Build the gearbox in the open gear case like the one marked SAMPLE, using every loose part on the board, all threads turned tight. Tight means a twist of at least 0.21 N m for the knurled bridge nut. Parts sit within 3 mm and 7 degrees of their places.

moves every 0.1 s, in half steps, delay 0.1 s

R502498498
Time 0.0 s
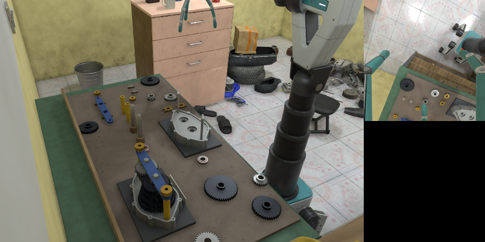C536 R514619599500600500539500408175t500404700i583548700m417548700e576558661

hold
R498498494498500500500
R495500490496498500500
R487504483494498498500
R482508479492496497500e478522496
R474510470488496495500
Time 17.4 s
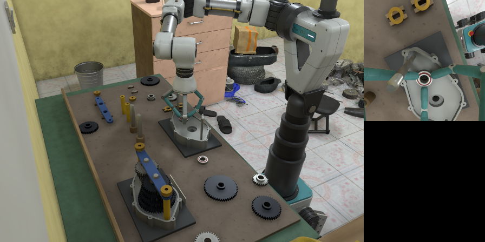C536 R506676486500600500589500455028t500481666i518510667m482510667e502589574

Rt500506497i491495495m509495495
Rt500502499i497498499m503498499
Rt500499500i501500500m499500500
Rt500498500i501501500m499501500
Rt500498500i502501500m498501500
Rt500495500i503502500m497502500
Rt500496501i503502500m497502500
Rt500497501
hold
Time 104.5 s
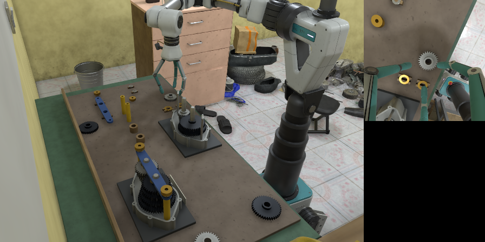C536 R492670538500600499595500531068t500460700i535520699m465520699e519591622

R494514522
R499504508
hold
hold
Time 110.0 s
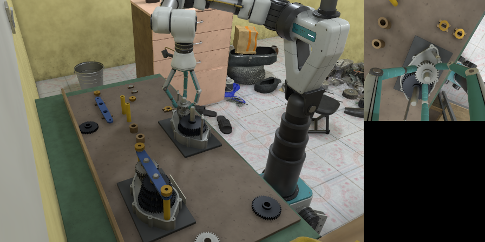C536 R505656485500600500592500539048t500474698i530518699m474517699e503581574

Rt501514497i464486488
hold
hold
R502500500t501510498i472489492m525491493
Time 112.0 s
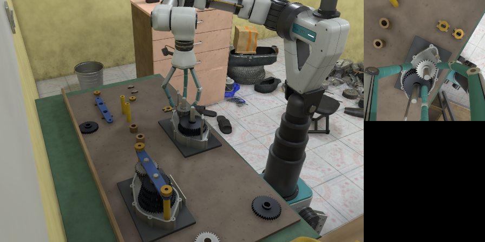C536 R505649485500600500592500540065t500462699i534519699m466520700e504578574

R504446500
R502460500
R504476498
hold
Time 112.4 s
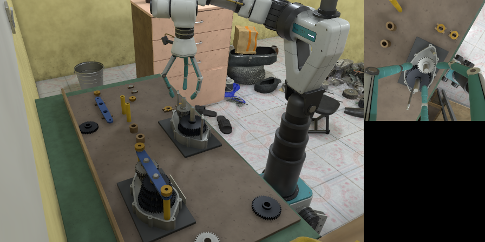C536 R505642485500600500592500539065t500462699i534519699m466520700e505575574

hold
hold
R502498500
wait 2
R502490498
R502482498
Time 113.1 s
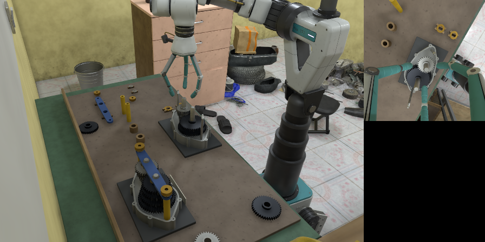C536 R505641485500600500592500539065t500462699i534519699m466520700e505574574

R504480498
hold
hold
hold
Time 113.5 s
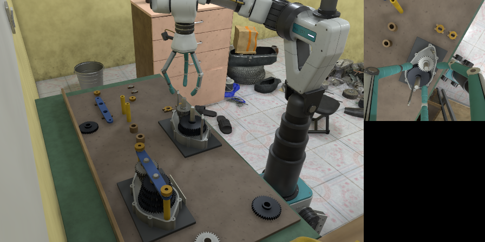C536 R505639485500600500592500539065t500462699i534519699m466520700e505573574

B500501501
B504508506
B511520514
B518534523
B523545531
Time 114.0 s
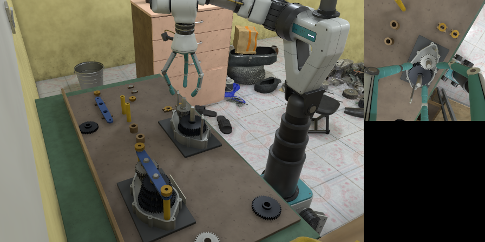C536 R505639478500600499591500542065t500462699i534519699m466520700e502573560

B525551535
B525550534
B522542530
B517530523
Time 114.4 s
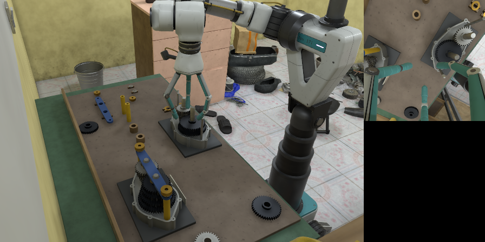C536 R511639439500600501586500551065t500462699i534519699m466520700e499573523

B509515513
hold
hold
hold
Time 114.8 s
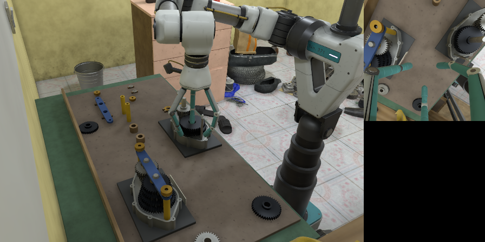C536 R513639429500600501584500554065t500462699i534519699m466520700e498574519

hold
hold
hold
hold
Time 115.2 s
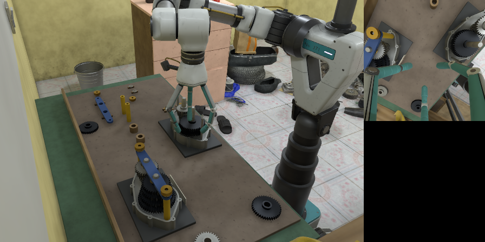C536 R512639431500600500584500554065t500462699i534519699m466520700e498573518

hold
hold
hold
R519508489500502500500t500497500i502501500m498501500 B500500500
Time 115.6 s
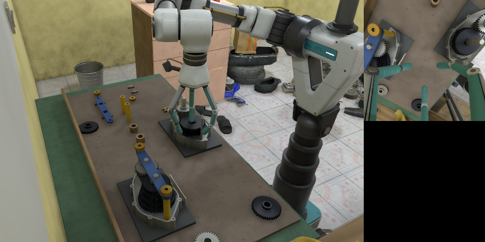C536 R512639430500600500584500554065t500462699i534519699m466520700e498573518

R536518477500504500500t500491500i507504500m493504500
R564534457500506500500t500487500i512507500m489506500
R581546444500508500500
R595554435500512500500
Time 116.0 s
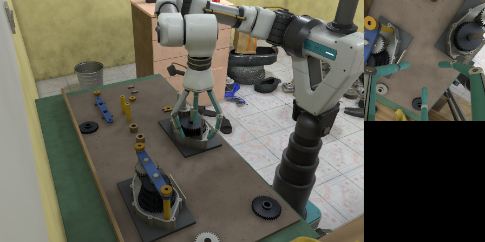C536 R518643426500600500586500551085t500451700i542524699m458525700e499575510

R599558433500514500500
R602558432500514500500t500499500
R602558432500514500500
R602560432498514500500
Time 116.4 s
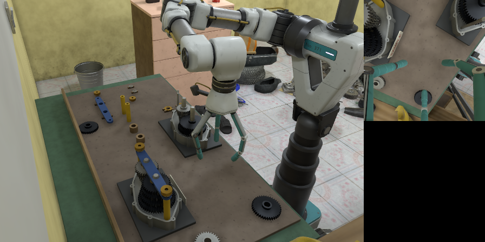C536 R535653415500600501589500545091t500448699i545526699m455526700e502578494

R602560432498514500500
R601558434498514500500
R597556435500514500500e545522409
R589550441500512500500
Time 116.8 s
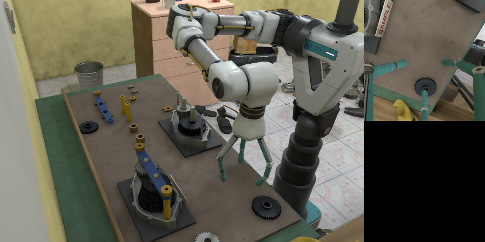C536 R551663403500600500593500537091t500448699i545526699m455526700e509583478

R578546448500510500500
R559534460498506500500
R540522473498504500500
R523510486
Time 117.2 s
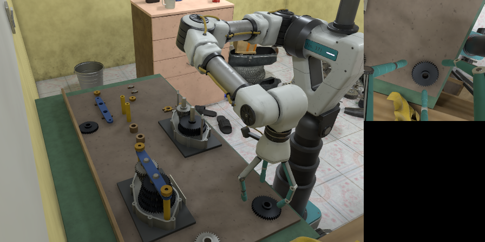C536 R564671395500600501595500532091t500448699i545526699m455526700e516585467

hold
hold
hold
hold
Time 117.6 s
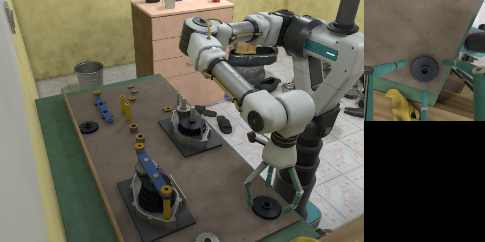C536 R566672394500600500595500531091t500448699i545526699m455526700e516586466

hold
R502512498
R504524498
R504536498
R504536500
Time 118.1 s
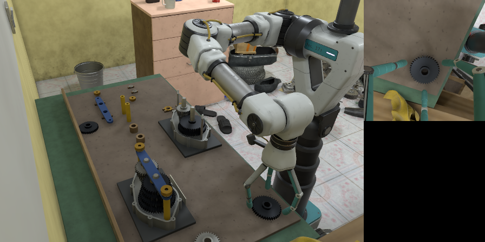C536 R566675394500600500595500531091t500448699i545526699m455526700e516588466

R504530500
R502522500
hold
R502504498
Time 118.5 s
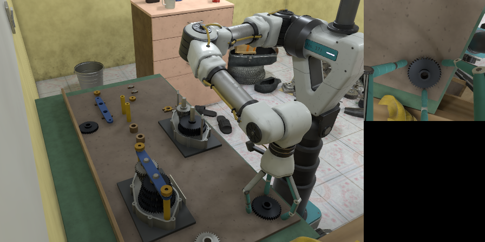C536 R566679394500600500595500531091t500448699i546526699m456526700e516590466

Rm499500500
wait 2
Rt500506500i495497500m504497500
Rt500511500i490494500m509494500
Rt500512500i489494500m510494500
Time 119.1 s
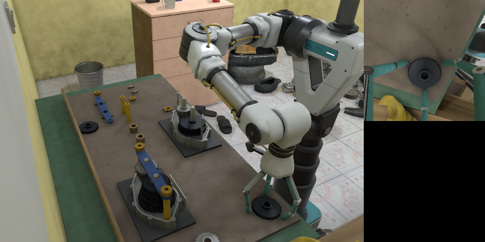C536 R566679394500600500595500532088t500451700i545526699m456525699e516590466

Rt500512500i489494500m510494500
Rt500508499i490494499m510494499
Rt500526494i467481492m533480491
Rt500543487i446469480m554468479
